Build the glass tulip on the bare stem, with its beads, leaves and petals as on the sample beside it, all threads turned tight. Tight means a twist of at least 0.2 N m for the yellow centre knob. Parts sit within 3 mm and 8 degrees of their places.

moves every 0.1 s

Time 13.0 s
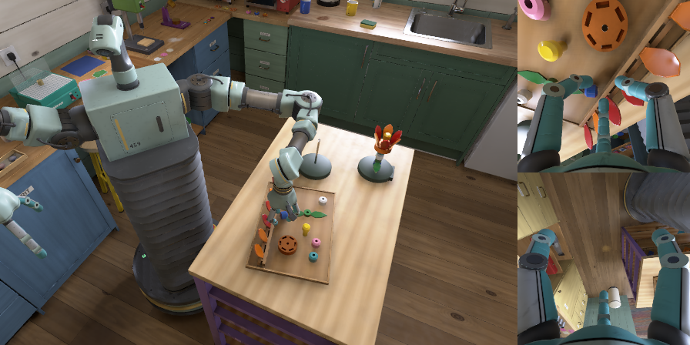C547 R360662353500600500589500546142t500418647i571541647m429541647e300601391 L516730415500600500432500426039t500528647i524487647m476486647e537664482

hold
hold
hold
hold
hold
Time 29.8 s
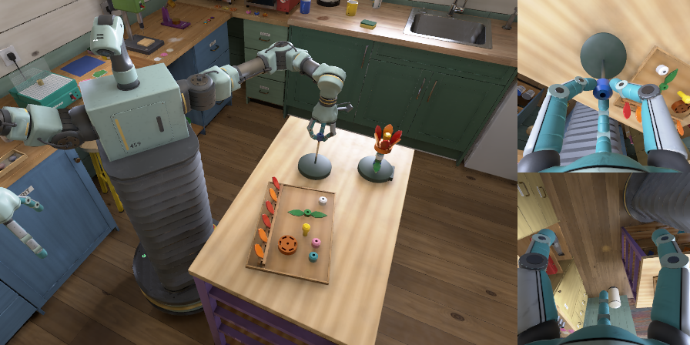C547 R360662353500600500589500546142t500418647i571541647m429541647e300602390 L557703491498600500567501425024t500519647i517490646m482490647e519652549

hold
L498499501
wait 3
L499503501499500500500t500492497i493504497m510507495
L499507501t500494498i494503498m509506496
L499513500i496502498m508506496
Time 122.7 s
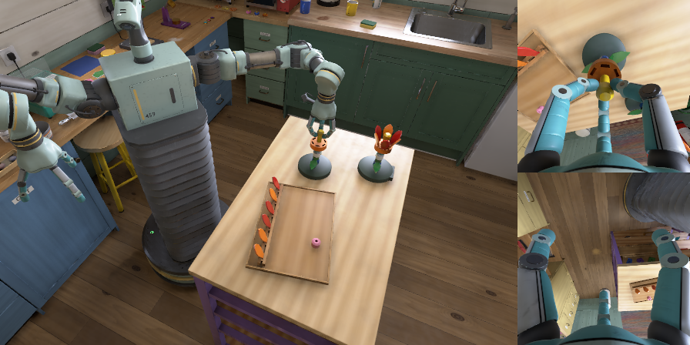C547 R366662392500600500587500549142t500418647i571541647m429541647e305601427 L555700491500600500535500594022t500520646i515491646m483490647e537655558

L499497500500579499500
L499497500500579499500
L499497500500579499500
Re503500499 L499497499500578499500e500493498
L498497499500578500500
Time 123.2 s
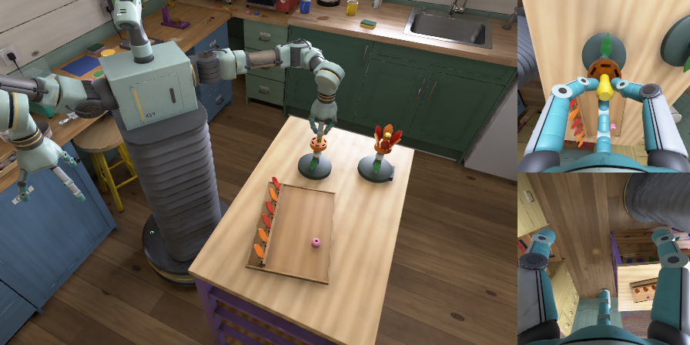C547 R366662392500600500587500549142t500418647i571541647m429541647e305601427 L556700491500600500598500518022t500520646i515492646m484490646e537654558

L498497499500578500500
L498497499500579500500t500490495i487505493
L498497499500579499500
L497497499500579499500
L497497499500579499500
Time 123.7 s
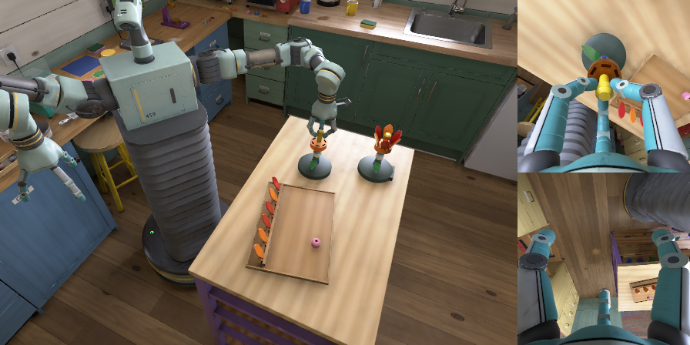C547 R366662392500600500587500549142t500418647i571541647m429541647e305601427 L556700491500600500567500425022t500519646i516491646m484490646e537652558

L497497499500579500500
L497497499500579500500
L496497499500579500500
L496497499500579500500
L496497499500579500500
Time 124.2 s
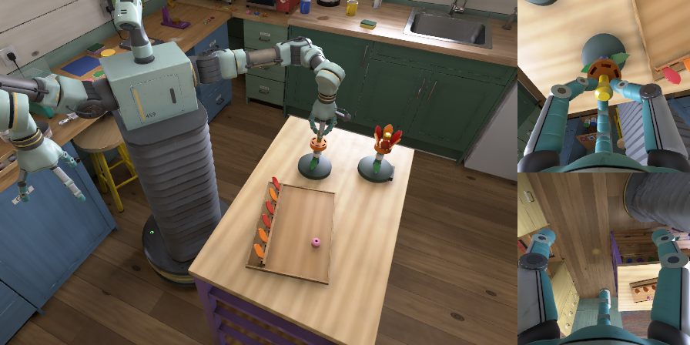C547 R366662392500600500587500549142t500418647i571541647m429541647e305601427 L556700491501600500470500404022t500519646i516491646m484489646e537652558

L496497500501579500500
L496497500501579500500
L496496500500579500500e500494497
L496496500500579500500e500493498
L497496500500579500500
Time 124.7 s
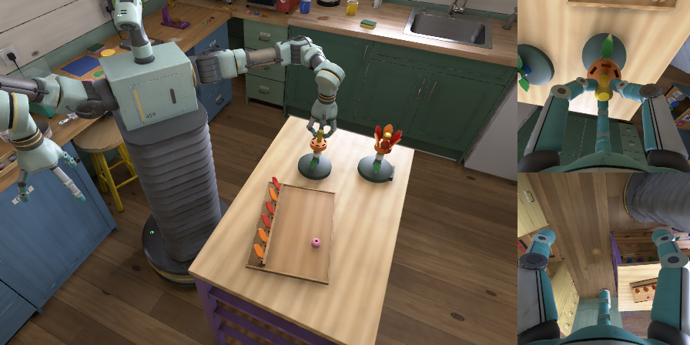C547 R366662391500600500587500549142t500418647i571541647m429541647e305602427 L556700491501600500403501476022t500519646i515491646m484489646e537650558

L497496501500567500500t500496499i493503497m507505497
L497497500500545500500t500499500i500501500m501500500
Lt500501500i502499500m499499500
Lt500503500i503499500m499499500
L498498501t500504499i503499499m498499499
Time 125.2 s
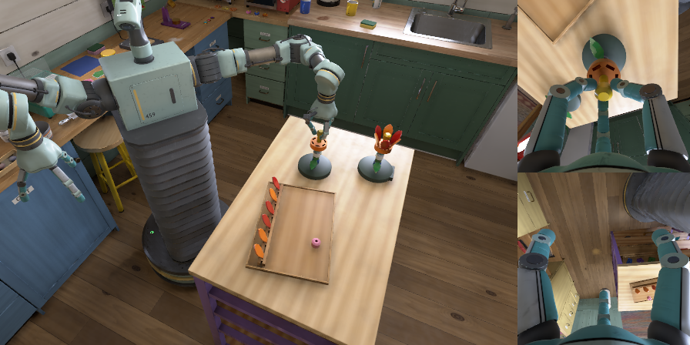C547 R366662392500600500587500549142t500418647i571541647m429541647e305601427 L555700491501600499406501535026t500520646i517489646m481488647e537649558

Lt500502500m499499499
Li502499500
hold
L499498501500488500500i502499501m499500500
L499498501500466500500t500502500
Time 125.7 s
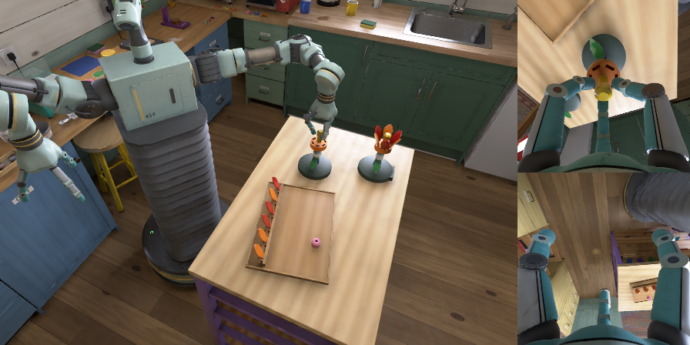C547 R366662391500600500587500549142t500418647i571541647m429541647e305601427 L555700491500600500405500531031t500522646i520488646m479487647e537649558

L499498501500445500500i502499500
L499499501500431500500
L499499500500425500500t500501501i501500500
L499499500500422500500
L499498501499422500500
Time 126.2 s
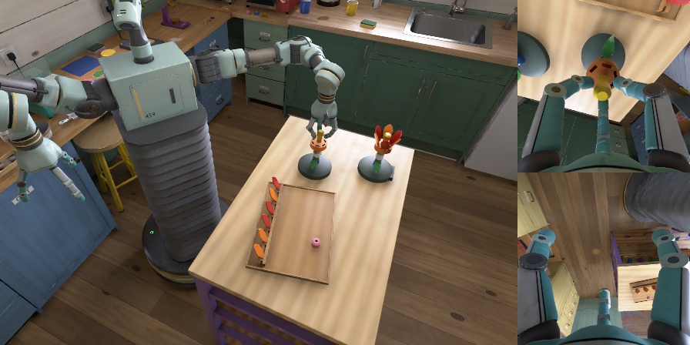C547 R366662392500600500587500549142t500418647i571541647m429541647e305601427 L555700490500600500417500445034t500525647i522488647m479487647e537650558

L499498501499421500500
L499498501499422500500
L499499501500421500500
L499499501500421500500e500500498
L499499501500421500500
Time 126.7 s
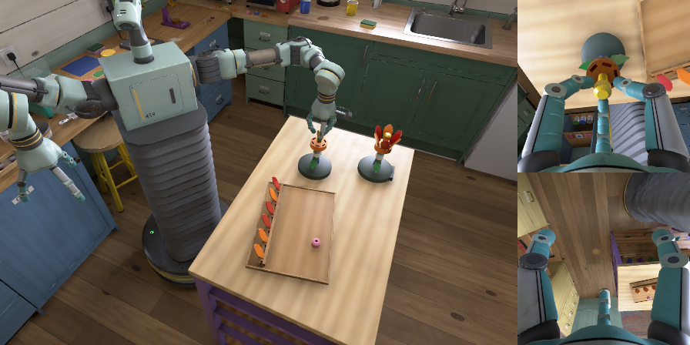C547 R366662392500600500587500549142t500418647i571541647m429541647e305601427 L556700491500600500504500400034t500525647i522488647m479487647e537652558

L499498500500422500500
L499498500500422500500
L499498500500422500500
L499499501500421500500
L498499501500421500500
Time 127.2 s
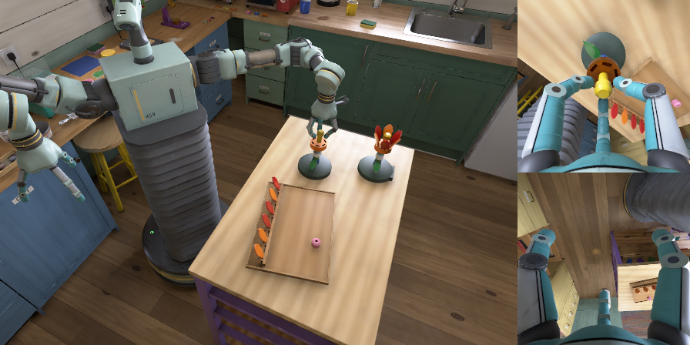C547 R366662392500600500587500549142t500418647i571541647m429541647e305601427 L556700491500600500588500452034t500525647i522488647m479487647e537653558

L498499501500421500500
L499498501499422500500
L499498500499422500500
L499498501500422500500
L499499501500421500500
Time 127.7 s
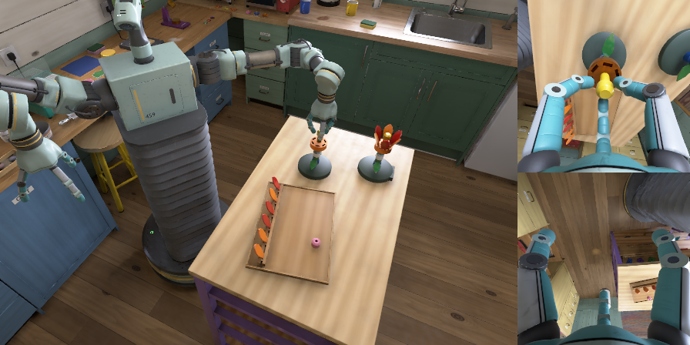C547 R366662392500600500587500549142t500418647i571541647m429541647e305601427 L555699491500600500586500550034t500525647i522488647m479487647e537654558

L499499501500421500500e500501497
L499499500500421500500
L499498500500422500500
L499498500500422500500
L499499501499422500500
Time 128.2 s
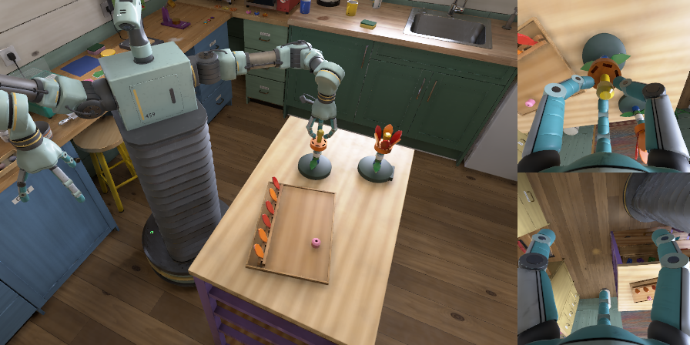C547 R366662392500600500587500549142t500418647i571541647m429541647e305601427 L556699490500600500502500600034t500525647i522488647m479487647e537655557

L499499501499421500500
L499499501499433500500
L499499501500455500500
hold
hold
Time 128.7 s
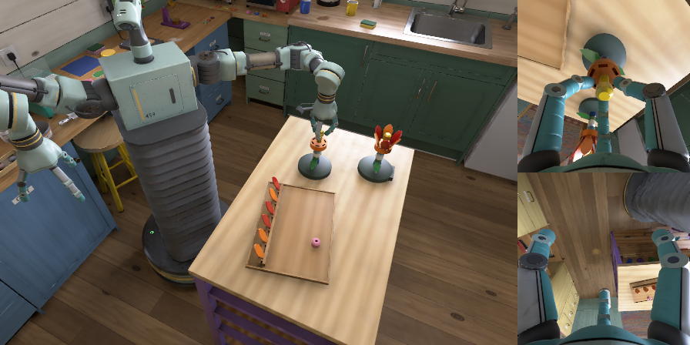C547 R366662392500600500587500549142t500418647i571541647m429541647e305601427 L556700491500600500438500578034t500525647i522488647m479487647e537656557

Lt500494500i496502500m504503500
L498498501
Lt500494500i496502500m504503500
Lt500494500i496503500m500501500
Lt500499499i496503500
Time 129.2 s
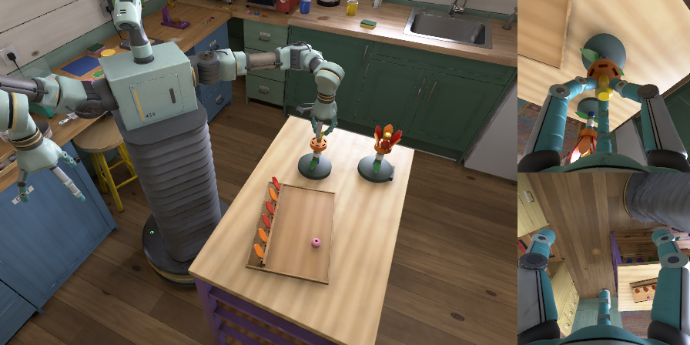C547 R366662392500600500587500549142t500418647i571541647m429541647e305601427 L555700491500600500437500577025t500519648i517490647m481488647e537656557

Li496503500
Lt500496499i499501500m503502499
Lt500491498i494503497m508505497
Lt500488496i491505494m512507494
hold
Li491506495
Lm511508495
Li490506495
hold
Lm512508494
Lt500490495
Lt500489495i489506495m512509494
L499498500500512500500t500488494i487508493m514510492
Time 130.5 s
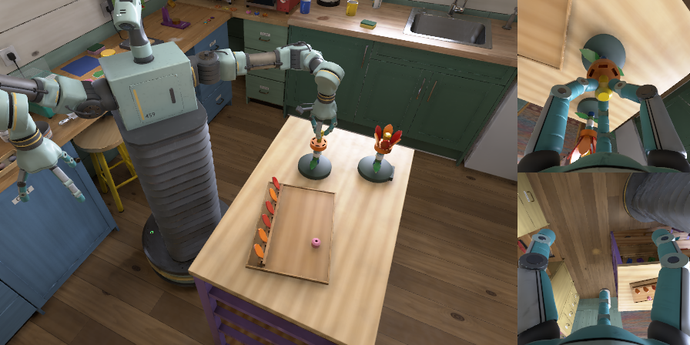C547 R366662392500600500587500549142t500418647i571541647m429541647e305601427 L555700491500600500437500578022t500517647i515491646m482489647e537656557

L499498500500534500500
L500498500500555500500m515510492
L500498500500569500500m515509493
L499498500500576500500
L499498500500578499500
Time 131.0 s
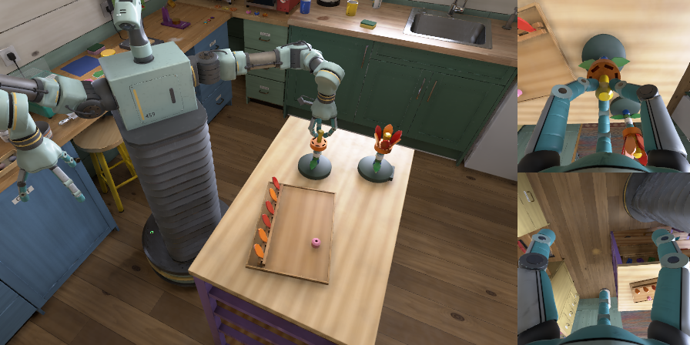C547 R366662392500600500587500549142t500418647i571541647m429541647e305601427 L555700491500600500495500600021t500518647i515492646m482490647e537656557

L499498499500579500500
L499498499500579500500e499494499
L499498499500579500500
L499498499500579500500
L498498499500579500500
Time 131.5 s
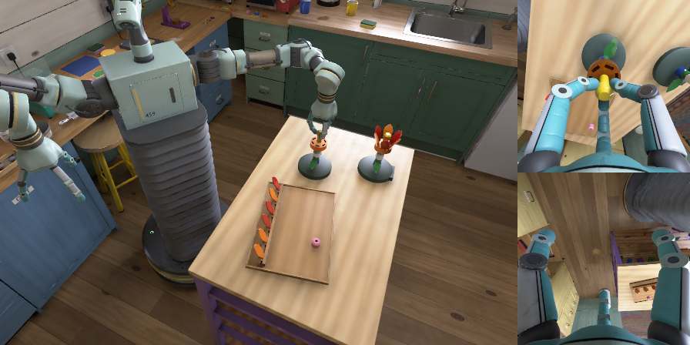C547 R366662392500600500587500549142t500418647i571541647m429541647e305601427 L556700491500600500583499556021t500518647i515493646m482490646e537654558

L498498498500579500500
L497498498500579500500
L497498498500580500500
L497498498500580500500
L496498499500580500500i486505493m512509493
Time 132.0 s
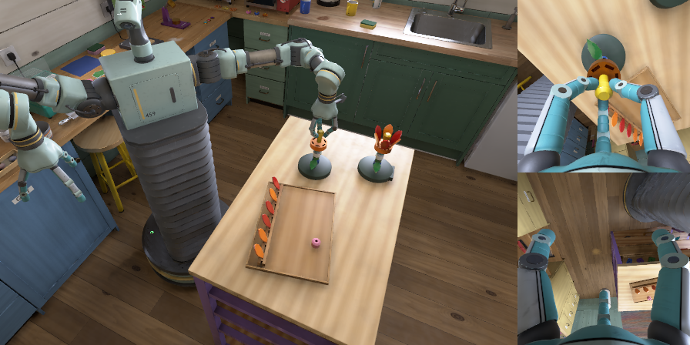C547 R366662392500600500587500549142t500418647i571541647m429541647e305601427 L556700491501600500586499449021t500518647i516493646m483489646e537653558

L496498499500579500500
L496498499500579500500
L496497499501579500500
L496497500501579500500
Re502499500 L495497500501579500500e500493498
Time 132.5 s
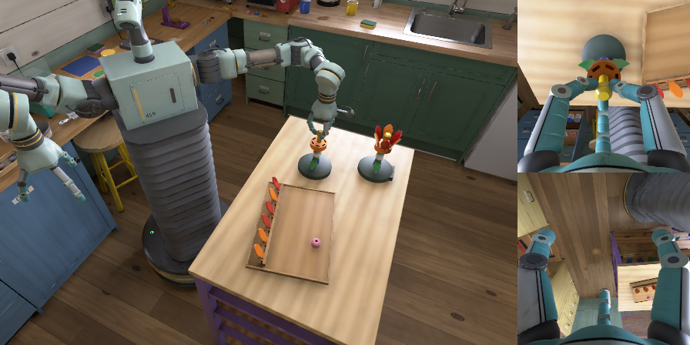C547 R366662392500600500587500549142t500418647i571541647m429541647e305601427 L556700491501600500501500400021t500517647i516492646m483489646e537652558

L495498500501579500500
L496497501501579500500
L496497501501579501500i486507493m512511493
L496497501501579501500
L497497501500579501500
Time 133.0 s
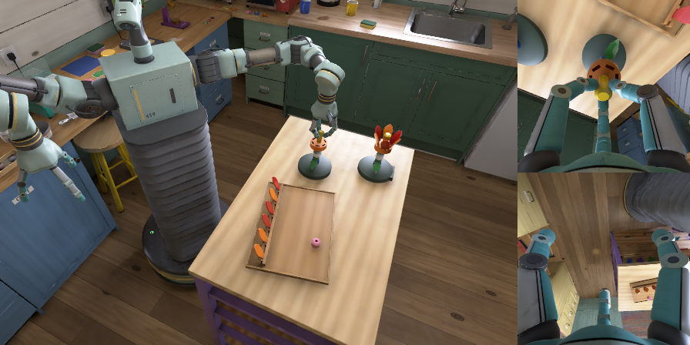C547 R366662391500600500587500549142t500418647i571541647m429541647e305601427 L556700490501600500415501448021t500517647i515491646m482489647e537650558

L497497502500579500500
L497497502500579500500
L498497502500566500500t500494498i493504497m507505497
L498497501500544500500t500499500i500501500m501500500
L499497501500523500500t500502500i501499500m499499500
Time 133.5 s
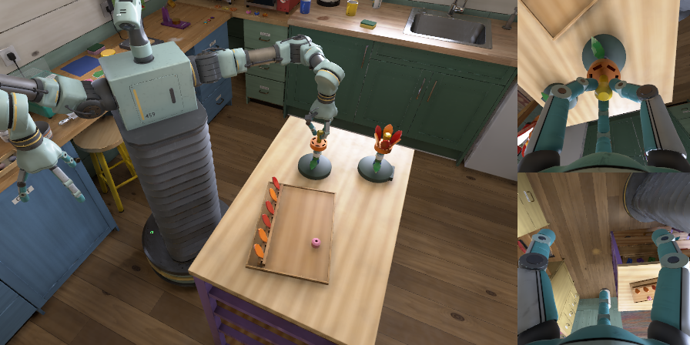C547 R366662392500600500587500549142t500418647i571541647m429541647e305601427 L555700490500600499405501530024t500518647i516491647m481488647e537650558

L499498501t500503500i502499500m498499500
Lt500504499i503498499m497498499
Lt500506499i505498499m496498499
Li504498500m498499500
Lt500503500m500501500
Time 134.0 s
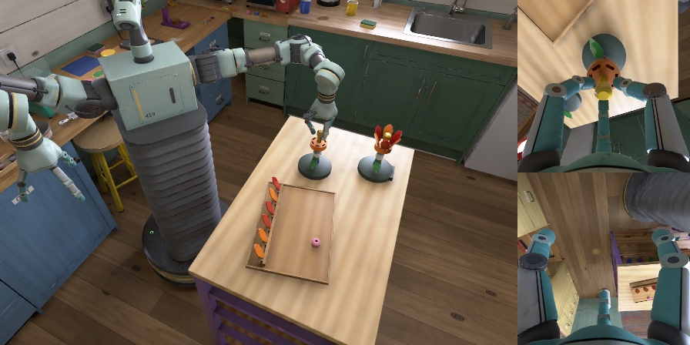C547 R366662392500600500587500549142t500418647i571541647m429541647e305601427 L556700491500600499406501535034t500524646i520488646m477486646e537650558

L498499501500488500500m501501500
L498498501500467500500
L498498501500446500500
L499498501500432500500
L499499501500427500500
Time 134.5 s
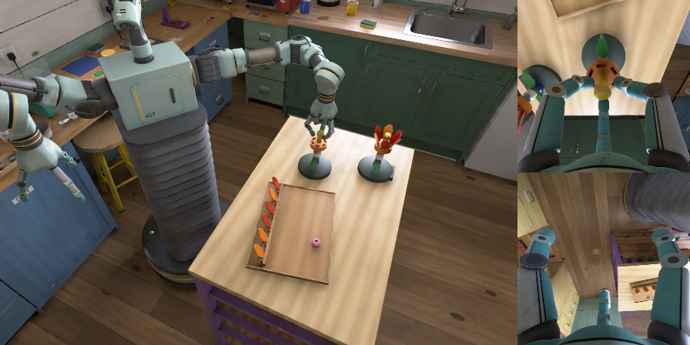C547 R366662392500600500587500549142t500418647i571541647m429541647e305601427 L555699491500600500401500483034t500525647i521488646m478487646e537650558

L499499501500425500500
L499499500499424500500e500500498
L499498500499423500500
L499498500499423500500
L499498501500423500500
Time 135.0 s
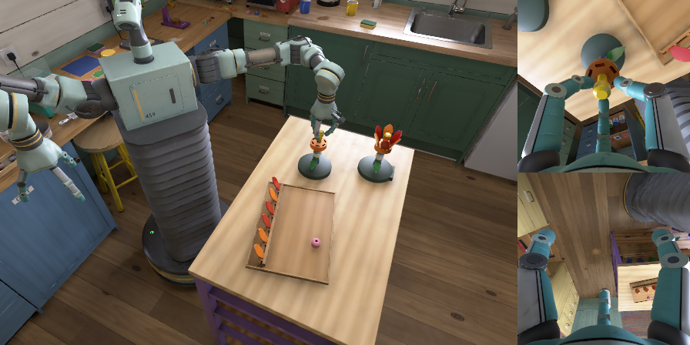C547 R366662392500600500587500549142t500418647i571541647m429541647e305601427 L555699490500600499461500408034t500525647i521488646m478487646e537651558

L499499501500424500500
L499499501500424500500
L499499501500424500500
L499498501500423500500
L499498501500423500500
